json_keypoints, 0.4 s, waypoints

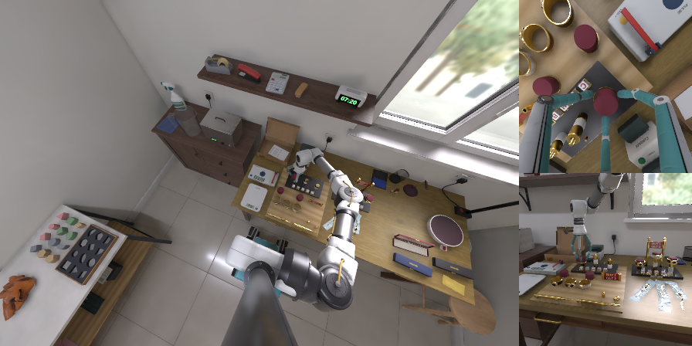R 612 -20 79, 0 0 -100, 97 26 0, 54, tips 0 -33 199, 29 17 199, -29 17 199. Base. Camera 35 18 1257, 39 17 -91, 38 -92 0
{"arm": {"points": [612.1, -20.6, 199.3, 576.3, -30.0, 79.2, 648.3, -10.9, 79.4], "thumb": [0.0, -33.5, 199.1], "index": [29.0, 16.7, 199.3], "middle": [-29.2, 17.2, 199.2]}, "base": [0.0, 0.0, 0.000]}

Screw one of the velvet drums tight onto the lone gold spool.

{"arm": {"points": [612.2, -20.8, 199.1, 580.2, -29.7, 79.1, 644.4, -11.5, 79.2], "thumb": [0.0, -29.5, 199.1], "index": [25.0, 14.7, 199.3], "middle": [-25.2, 15.2, 199.2]}}
